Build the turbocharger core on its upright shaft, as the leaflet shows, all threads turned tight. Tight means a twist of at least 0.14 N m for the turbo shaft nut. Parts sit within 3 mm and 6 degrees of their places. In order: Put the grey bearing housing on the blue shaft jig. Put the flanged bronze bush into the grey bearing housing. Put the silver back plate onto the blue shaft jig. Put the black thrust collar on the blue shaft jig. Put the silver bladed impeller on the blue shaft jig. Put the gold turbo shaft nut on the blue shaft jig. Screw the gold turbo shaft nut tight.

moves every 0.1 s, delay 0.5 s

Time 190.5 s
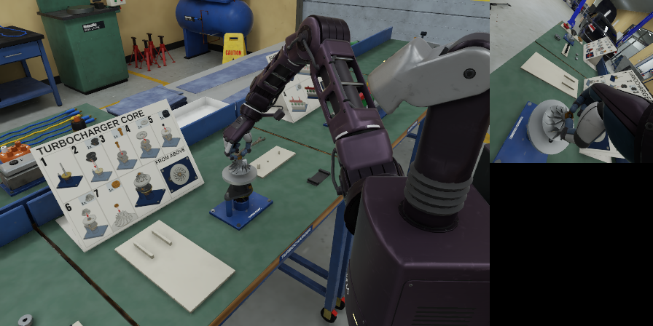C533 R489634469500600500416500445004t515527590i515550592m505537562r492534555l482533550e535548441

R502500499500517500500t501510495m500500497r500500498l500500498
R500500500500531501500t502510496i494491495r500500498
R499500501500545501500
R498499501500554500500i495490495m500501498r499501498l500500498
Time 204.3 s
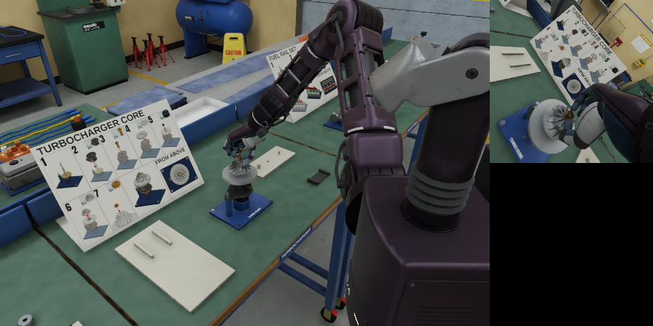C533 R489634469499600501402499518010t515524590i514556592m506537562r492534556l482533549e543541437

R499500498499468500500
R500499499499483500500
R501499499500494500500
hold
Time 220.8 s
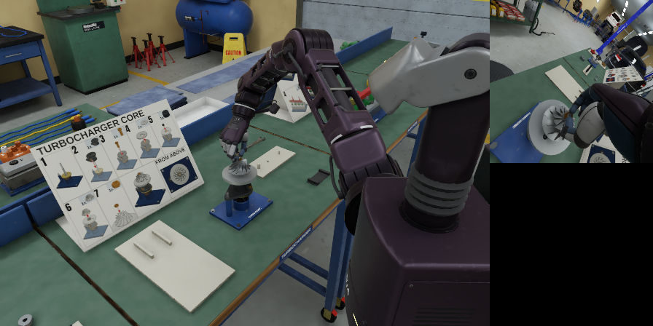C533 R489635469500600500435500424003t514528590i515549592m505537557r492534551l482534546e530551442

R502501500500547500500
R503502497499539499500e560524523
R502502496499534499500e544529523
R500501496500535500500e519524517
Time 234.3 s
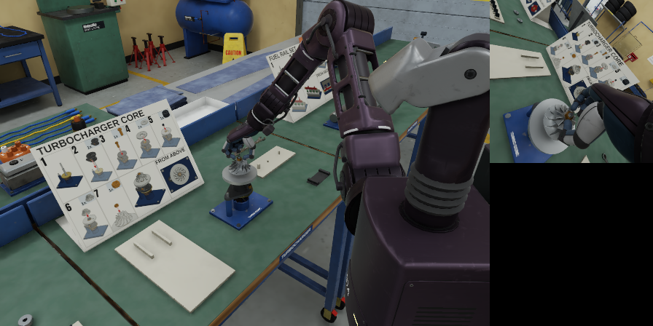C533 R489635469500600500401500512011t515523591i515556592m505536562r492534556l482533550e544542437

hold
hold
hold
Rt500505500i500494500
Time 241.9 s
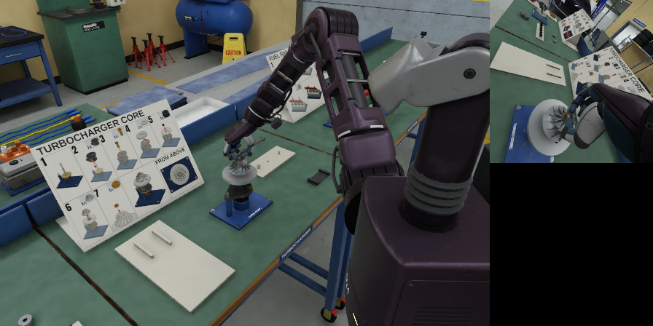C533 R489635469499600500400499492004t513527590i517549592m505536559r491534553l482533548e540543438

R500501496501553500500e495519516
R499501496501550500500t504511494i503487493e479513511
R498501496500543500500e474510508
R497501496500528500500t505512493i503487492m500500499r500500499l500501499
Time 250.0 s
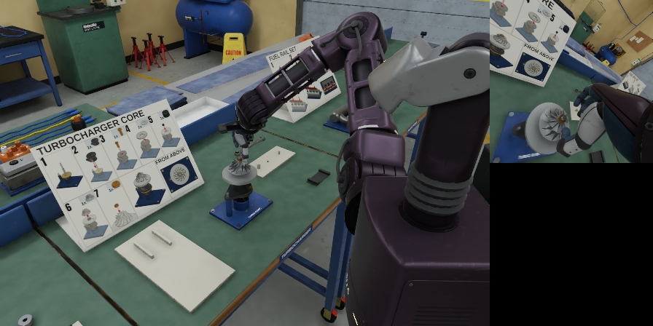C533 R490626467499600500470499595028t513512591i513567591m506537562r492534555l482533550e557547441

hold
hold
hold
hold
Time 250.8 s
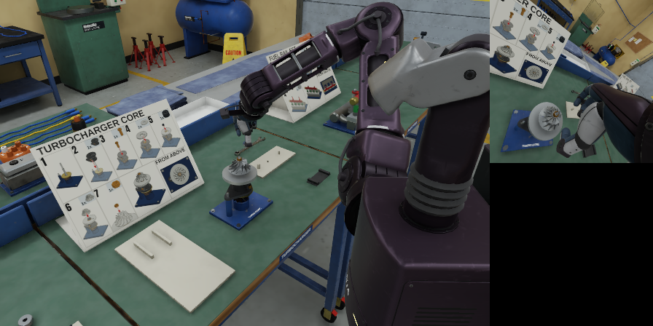C533 R492617462499600500470500595028t513512591i513567591m506537562r492534555l482533550e562545439

hold
hold
hold
hold
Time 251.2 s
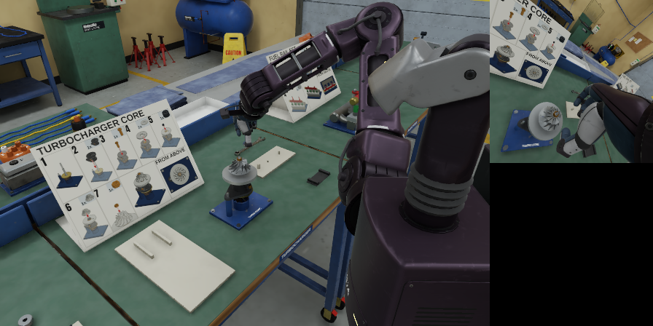C533 R492617462499600500470500595028t513512591i513567591m506537562r492534555l482533550e562545439

done
